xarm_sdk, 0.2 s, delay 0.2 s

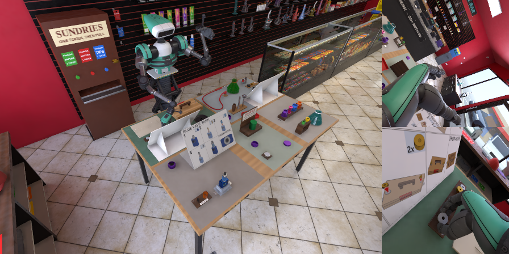R 576 -340 16, 0 -3 -100, 20 -98 3, 22, tips 15 28 124, 24 64 125, 6 64 125, -10 40 64, -21 40 58. L 449 179 687, 56 -82 14, -83 -53 18, 96, tips 15 12 123, 21 -106 124, 4 -106 125, -13 -107 122, -28 -104 102. Base. Camera 1751 -943 1136, -62 45 -65, 60 80 -2
right.set_servo_cartesian([576.4, -339.9, 16.3, 178.1, 0.3, 11.7])
right.set_gripper_position(191)
right.move_thumb(15.2, 27.8, 124.3)
right.move_index(23.8, 64.4, 125.1)
right.move_middle(5.9, 64.2, 125.1)
right.move_ring(-9.7, 39.8, 63.8)
right.move_little(-20.8, 39.6, 57.8)
left.set_servo_cartesian([449.1, 179.2, 687.4, 52.3, -77.0, 71.2])
left.set_gripper_position(850)
left.move_thumb(15.1, 12.0, 123.1)
left.move_index(21.1, -105.6, 124.2)
left.move_middle(4.0, -106.2, 125.3)
left.move_ring(-12.6, -106.9, 121.5)
left.move_little(-28.1, -104.4, 102.2)
base.move(0.0, 0.0, 0.0)

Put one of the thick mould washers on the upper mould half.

right.set_servo_cartesian([576.7, -339.4, 39.7, 178.1, 0.3, 11.7])
right.set_gripper_position(51)
right.move_thumb(15.2, 34.1, 122.9)
right.move_index(23.7, 60.4, 124.7)
right.move_middle(6.5, 59.4, 124.6)
right.move_ring(-9.7, 39.8, 60.9)
right.move_little(-20.8, 39.3, 55.1)
left.set_servo_cartesian([448.8, 179.1, 687.5, 52.3, -77.0, 71.2])
